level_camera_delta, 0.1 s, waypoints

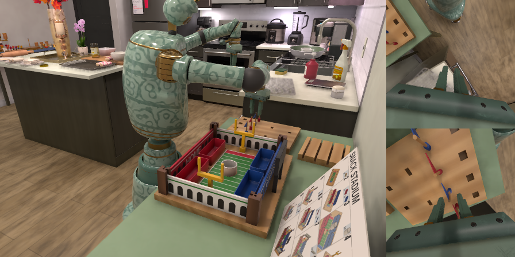R 309 467 1230, 0 100 1, -74 0 67, 31. L 230 299 1552, -1 100 -1, -30 0 95, 15. Base. Camera 566, 0 41 91, 100 0 0

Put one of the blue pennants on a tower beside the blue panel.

R500505500501500498500 L500500500500499500500 B500500500
